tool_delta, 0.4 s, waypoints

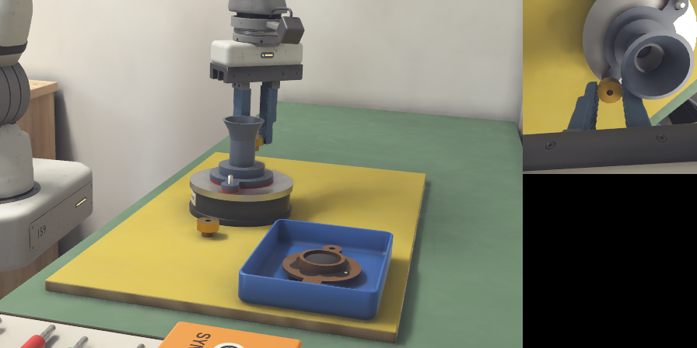R 0 226 1004, 0 100 0, -86 0 -51, 24. Camera 325, 1 27 96, 100 -4 0

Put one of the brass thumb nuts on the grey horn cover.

R500501503500500500476
